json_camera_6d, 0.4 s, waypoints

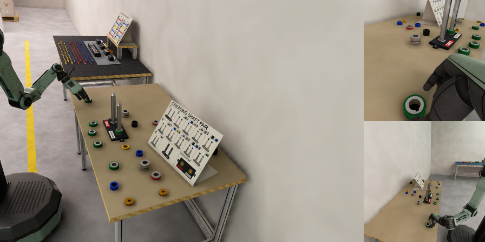R -698 -173 1896, 27 59 76, 68 45 -58, 38, tips 19 17 149, 20 95 150, 8 52 90, -13 48 80. Base. Camera 947, 13 -85 -51
{"arm": {"position": [-0.698, -0.173, 1.896], "rotation": [0.685, -0.674, 0.278, 0.678, 0.448, -0.583], "gripper": 0.038, "thumb": [0.019, 0.017, 0.149], "index": [0.020, 0.095, 0.150], "middle": [0.008, 0.052, 0.090], "ring": [-0.013, 0.048, 0.080]}, "base": [0.000, 0.000, 0.000]}

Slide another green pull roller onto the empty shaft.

{"arm": {"position": [-0.691, -0.156, 1.917], "rotation": [0.682, -0.675, 0.283, 0.682, 0.446, -0.580], "gripper": 0.028, "thumb": [0.019, 0.023, 0.149], "index": [0.020, 0.087, 0.150], "middle": [0.008, 0.052, 0.090], "ring": [-0.013, 0.048, 0.080]}, "base": [0.000, 0.000, 0.000]}
